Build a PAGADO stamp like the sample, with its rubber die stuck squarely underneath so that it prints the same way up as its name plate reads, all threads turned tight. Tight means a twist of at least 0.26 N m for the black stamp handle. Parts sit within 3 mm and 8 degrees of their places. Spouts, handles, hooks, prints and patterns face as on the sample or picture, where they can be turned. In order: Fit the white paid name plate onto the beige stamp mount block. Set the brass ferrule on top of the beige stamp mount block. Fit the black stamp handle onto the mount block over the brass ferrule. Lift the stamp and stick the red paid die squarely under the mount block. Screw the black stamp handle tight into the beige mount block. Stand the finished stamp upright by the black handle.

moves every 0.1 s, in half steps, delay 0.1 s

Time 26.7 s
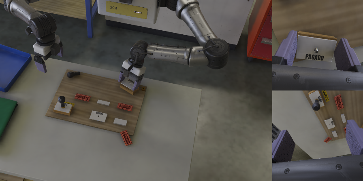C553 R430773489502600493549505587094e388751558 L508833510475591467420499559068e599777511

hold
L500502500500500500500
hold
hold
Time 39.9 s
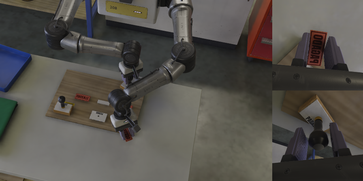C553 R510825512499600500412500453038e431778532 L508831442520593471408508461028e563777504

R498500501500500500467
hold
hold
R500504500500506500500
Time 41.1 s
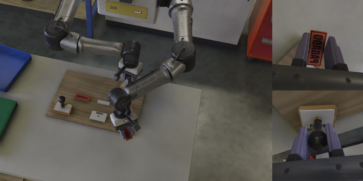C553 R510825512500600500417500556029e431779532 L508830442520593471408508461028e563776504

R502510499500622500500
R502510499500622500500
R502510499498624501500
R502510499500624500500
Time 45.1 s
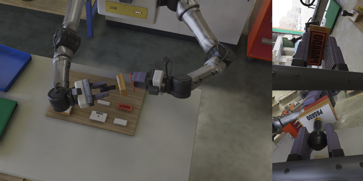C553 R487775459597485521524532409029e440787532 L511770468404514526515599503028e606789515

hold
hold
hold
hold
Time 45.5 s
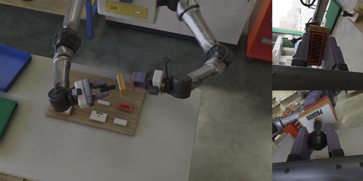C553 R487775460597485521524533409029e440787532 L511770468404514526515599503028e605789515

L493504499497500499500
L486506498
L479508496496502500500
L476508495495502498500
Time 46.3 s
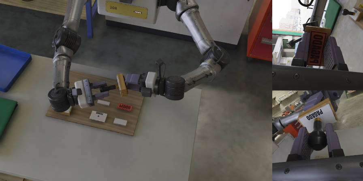C553 R487775459597485520524533409029e440786532 L505772466405516527516599500028e601790513

hold
L497500499
L501500502
L501500502500500500510
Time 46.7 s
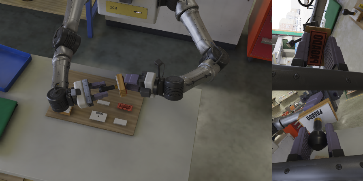C553 R486775459597485520524533409029e440786532 L505772466405516527516599500028e600790512

L500500500500500500506
hold
hold
hold
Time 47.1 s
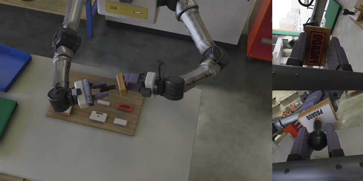C553 R487775459597485520524533409029e440787532 L505772466405516527516599500038e600790513

hold
hold
hold
L498502501500500500525
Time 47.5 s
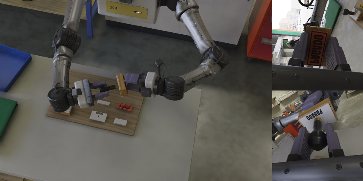C553 R487775459597485520524533409029e440787532 L505772466405516526516599500034e600790513

hold
hold
hold
hold
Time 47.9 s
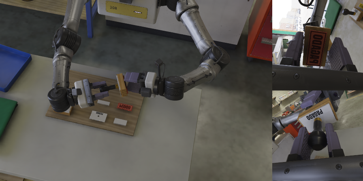C553 R487775460597485521525533409029e440786532 L505772466405516526516599500053e600790513

hold
L497500497500494500500
L490500493498480501500
L482504488498464501500
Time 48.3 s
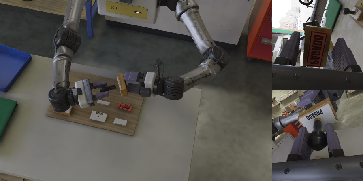C553 R487774460597485521525533409029e440786531 L504772466404516524516599500059e600790513

L474508481496448500500e540480515
L474506481496444500500e536470512
L480502485496454502500e528466509
L487500490499470503460
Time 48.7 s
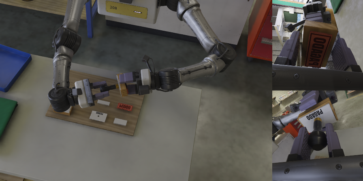C553 R487775460597485521525533409029e440786532 L499773463402516489516599503059e607787515

L494500496498486501460
L499500498500496500460
L500500500500500500460
L500500500500500500460
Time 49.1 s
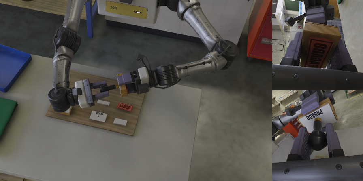C553 R487775460597485521524533409029e440786531 L498773462403515480514599504046e609783516

L500500500500500500490
L500500500500500500490
L500500500500500500490
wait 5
R500500500507500501500 L500500500461506491500
R500500500514498502500 L500500500420512483500
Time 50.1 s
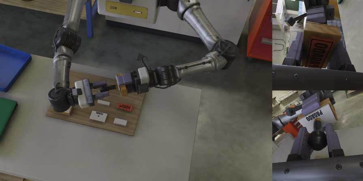C553 R487775460597485521525533409029e440786531 L498773462403515480514599504045e609783516

R500500500521498504500 L499502498394516479500e488532499
R499500498524496505500 L499500498385518477500
R499500498528496505500 L499500498381518474500
R502500499528496505500 L500500500379518475500e489530500
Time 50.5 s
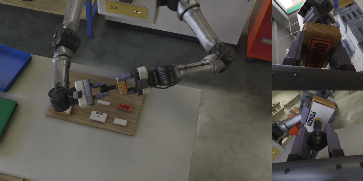C553 R487775459597485520525545414029e440787532 L498773462403515480524577440045e607789516

R500500500528496505500 L500500500380520476500
R500500500527496506500 L500500500379520475500
R500498500527496506500 L499498498379520475500e487524499
R500500500528494505500 L497500499379520475500
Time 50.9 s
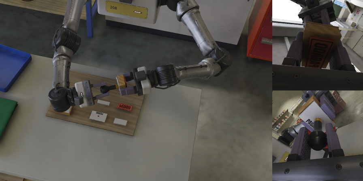C553 R488775459597485520525562426029e439787532 L498773462403515480520500402045e604796516

R500500500528494505500 L500500500379520475500
R501500502527494506500 L500500500380520476500e490520502
R501500502527494508500 L498500501380520476500
R500500500527494508500 L498500501379520475500
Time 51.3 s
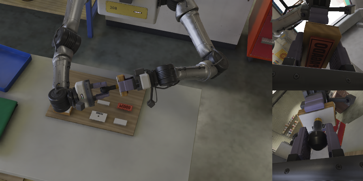C553 R488775459597485520524577441029e440786532 L498773461403515480501423436045e602800516

R500498500527494506500 L498498501379520475500e489516500
R500500500527496506500 L500498500381520474500
R501500502524496505500 L498500501389518477500
R500502500519498504513 L498500501403516479500
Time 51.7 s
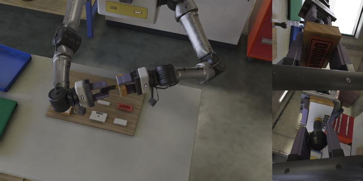C553 R487774459597485520523588458029e440785531 L498773461403515480482403516045e599803516

R500500500 L498500501440510487500
L500498500476504495500
hold
hold
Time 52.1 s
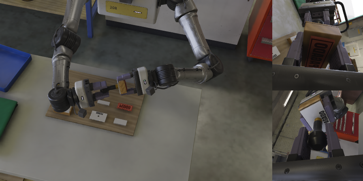C553 R487775459597485520521591466029e439786532 L498773461403515480476423559045e598806516

L500500500500500500500
R500500500496500500500 L500500500504500500500
R500500500472504495500 L500500500529496507500e506492499
R500500500442508487500 L500498500560490513500
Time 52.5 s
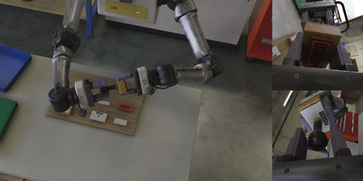C553 R487775459597485520521591465042e439786532 L498773462403515480476422558045e598806516

R500500500410514481500 L502500499589486518500
R501498502392516478500 L502500499606484523500
R498500501384518475500 L500502500616482525500e511484500
R500500500381518474500 L500500500618482524500
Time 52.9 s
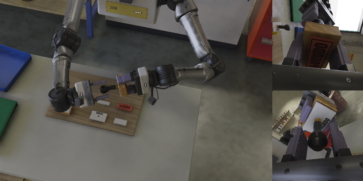C553 R488775459597485520525555420042e439787532 L498773461403515480484401505045e599804516

R502500499382518476500 L500498500620482524500
R500500500380518476500 L500500500620482524500e513480499
R498500501379518475500 L500500500620482524500
R500500500381518474500 L500500500618482524500
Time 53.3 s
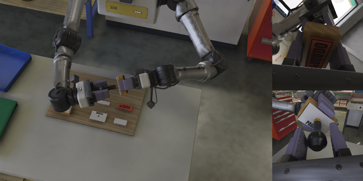C553 R487775460597485521516472405042e440787532 L498773462403515480504431428045e602800516

R502500499381518474500 L500500500618480524500e513476501
R500500500382520476500 L500498500618480524500
R500500500382520476500 L501498502619482526500e515470500
R498502501381518474500 L499500503619482526500
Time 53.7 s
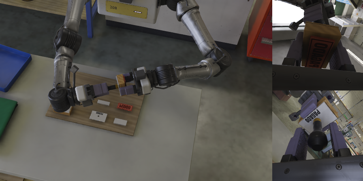C553 R488774460597485520495409459042e440787532 L498773461403515480522509403045e604795516

R500500500381518474500 L500500500620482524500
R502500499381518474500 L502498499620482524500
R499500498380518476500 L500498500619482526500e511466500
R500500500380518476500 L500498500619482526500
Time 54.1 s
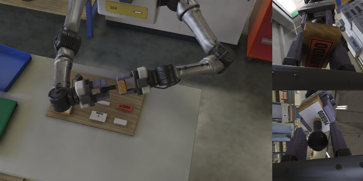C553 R488775460597485520477412541042e441789532 L498773462403515480524582448045e607789516

R500500500381518474500 L500498500618482524500
R502502499384518475500 L500498500615482523500
R500500500399516479500 L500498500601484521500e510464502
R500500500420512483460 L500500500580488517500
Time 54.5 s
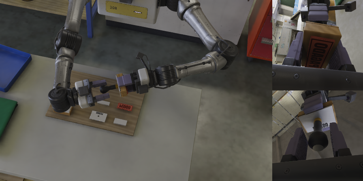C553 R487775460597485520477477594042e442788532 L497773462403515480509595529045e609782516

R499500498454506490460 L502500499546492510500
R502498499481502497460 L500500500519498503500
hold
R498502501500500500466
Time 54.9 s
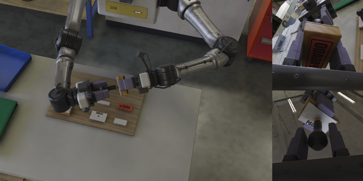C553 R488775459597485521482516597035e442787531 L498773462403515480499578563045e610778516

L500498500498500501500
L500498500
R499500498
hold
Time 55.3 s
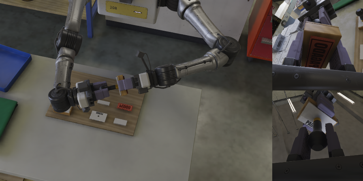C553 R488775460597485521482516597029e442788532 L497773462403516480500578563045e609778516

hold
hold
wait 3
L501496502
hold
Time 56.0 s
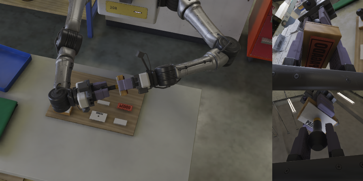C553 R488775459597485521481516597029e442787531 L497773462403516480500578563045e609778516

hold
hold
R500502500529496507500 L501498502470506496500
R500502500563492514500 L501498502438510488500
R497502499592488520500 L501498502409514483500
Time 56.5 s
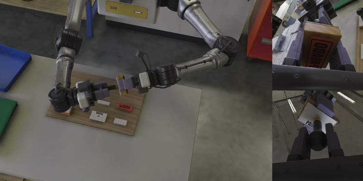C553 R488775460597485521480509598029e442787531 L498773462403516480502582557045e609778516

R497502499609484524500 L500498500393518480500e490534498
R499502498619484526500 L500498500383518477500
R499502498619484526500 L502498499381518478500
R499502498621482527500 L502500499381518478500e489538500
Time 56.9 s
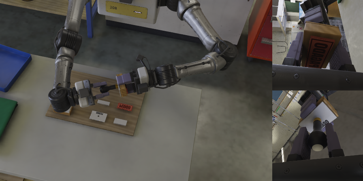C553 R488775460597485521474440576029e441788532 L497773462403516481518598488045e608785516

R499502498621482527500 L500498500380518476500
R499500498619482526500 L501498497380518476500e489528500
R499502498619482526500 L501498497380518476500
R499502498620482528500 L500498500380518476500
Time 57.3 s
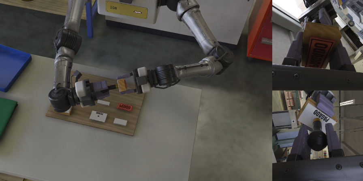C553 R488775460597484521484401501029e441788532 L498773462403516480525551418045e605792516

R498502501620482528500 L500498500380518476500e489524500
R498502501620482528500 L500498500380518476500
R500502500620482528500 L500498500382518476500
R500502500620480528500 L502498499382518476500e489518500
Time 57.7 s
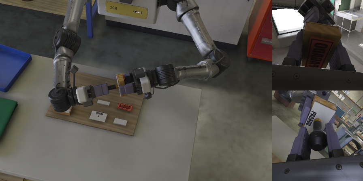C553 R488774460597484520505434425029e440788532 L497773462403515480514468406045e603798516

R500502500619480526500 L500498500382520476500
R500502500619480526500 L500498500379520475500
R498500501619480526500e506496499 L500498500380520476500e491514500
R498500501620480528500 L499498503382520476500
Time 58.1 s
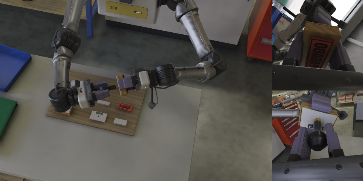C553 R488775459597484520522513403029e439787532 L498773461403516479493408462045e600802516

R500500500616480525500 L501498502385520477500
R500502500602484523500 L501498502399518479500
R498500501580488517513 L499498503420514483500
R498502501548492509500 L499498503454510490500
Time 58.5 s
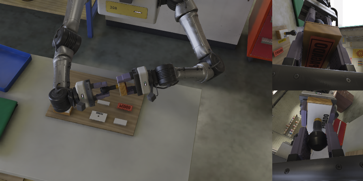C553 R488774459597485520524581447029e440787532 L498773461403515479477412541045e598805516

R500500500519496504500 L501498502481504497500
hold
R499500498
hold
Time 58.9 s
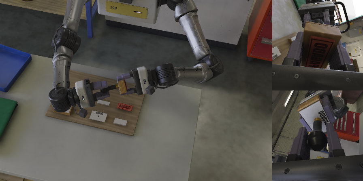C553 R488775459597485520521592467035e439787532 L498773461403515479475423559045e598805516

R501498502493500499500 L499502498507500501500
R501500502469504494500 L499500498531496506500
R500500500440510487500 L500500500559490511500e508488499
R500500500411514482500 L500500500587486518500
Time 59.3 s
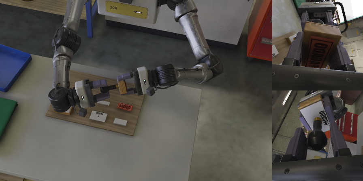C553 R488775460597485521522588459042e440786532 L497773461403515480477418552045e597805516

R500500500394516477500 L500500500606484523500e513482499
R500498500384518475500 L500502500618482524500
R500498500381518474500 L502500499620482524500
R500500500379518475500 L500500500618482524500
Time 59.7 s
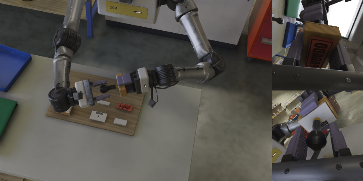C553 R488775460597485520525536410042e440787532 L497773461403515480488402483045e600802516

R500500500380518476500 L500500500618480524500e513482501
R500500500382520476500 L501500502618480524500
R500500500381518474500 L503498501619482526500e515476500
R500502500381518474500 L500500500621482525500
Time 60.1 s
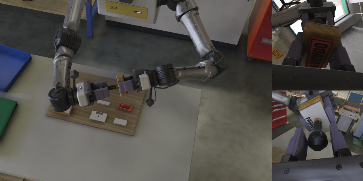C553 R488774460597486520511452413042e440788532 L498773461403515479510447416045e602799516

R500498500381518474500 L500500500620482524500
R499502498381520474500 L500498500618482524500
R500500500380518476500 L498498501619482526500e513472501
R500500500380518476500 L498500501619482526500
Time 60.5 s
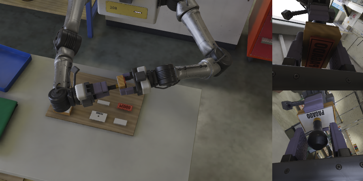C553 R488775460597485520489403478042e441788532 L497773462403515480524531408045e605794516

R500498500381518474500 L502498499618482524500
R502502499381518474500 L500498500620482524500e511468500
R500502500381518474500 L500498500620482524500
R500500500382518476500 L500498500618482524500e514462502
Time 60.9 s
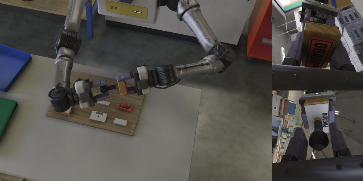C553 R488775460597485520476423560042e441788532 L497773462403515480521592467045e607788515

R500498500384518475500 L500500500615482523500
R502500499399516479500 L500498500601484521500
R500500500420512483460 L500500500580486517500
R500500500452508491460 L500500500546492510500
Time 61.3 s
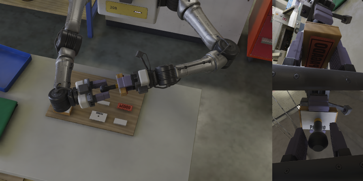C553 R488775460597485520479494597042e442789532 L497773462403515480505589545045e609781516

R500500500481504496460
L500498500503500501500
R499500498500500500464
hold
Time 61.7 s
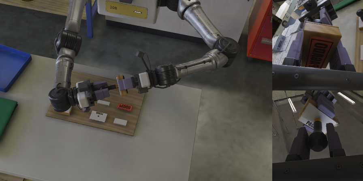C553 R488775460597485520482516597030e442789532 L497773462403515480499578563045e609779516

R500500500
hold
hold
hold
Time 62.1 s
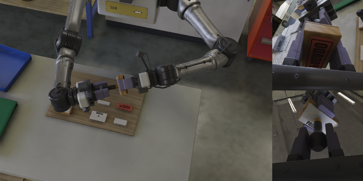C553 R488775460597485520482516597029e442789532 L497773462403515480499578563045e609779516

R500500500529494507500 L500500500471504493500
R498500501560490513500 L500500500440510487500
R498500501590486519500 L500500500411514482500e496526500
R498500501605484524500 L500500500396518478500
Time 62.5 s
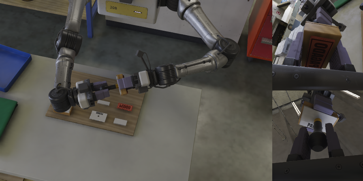C553 R488775460597485520479496598029e442789532 L497773462403515480504589546045e609781516

R498498501613482524500 L500498500387518478500
R500500500615482523500 L500500500387518476500e492536501
R498500501615482523500 L501500502385518477500
R500498500615484523500 L500500500385518477500e489530500
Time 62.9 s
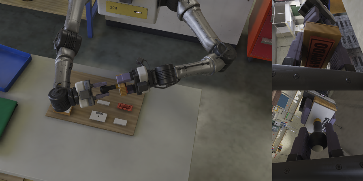C553 R488775460597485521475426563029e441789532 L497773462403516480521593471045e607788515

R500498500616484525500 L500500500386520478500
R499498498616482525500 L500498500386518478500e489528500
R499500498615482523500 L500498500385518477500
R500498500615484523500 L500498500385518477500
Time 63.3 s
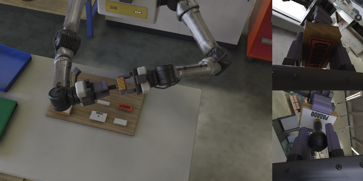C553 R488774460597485521488402485029e440789532 L497773462403515480525538411045e605794516

R499500498616484525500 L500500500385520477500e487524501
R499500498616482525500 L498498501383518477500
R499500498615482523500 L500498500385518477500
R501500497613482524500 L500498500385518477500e489518500
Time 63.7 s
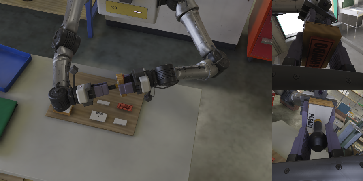C553 R488774460597485520509444418029e439788532 L497773462403515480512456411045e602798516

R499502498614482526500 L500498500385518477500
R502500499612482525500 L500498500387518478500
R500502500599484522500 L500498500402516480500
R500500500581488519500 L500498500418514484500e494510501
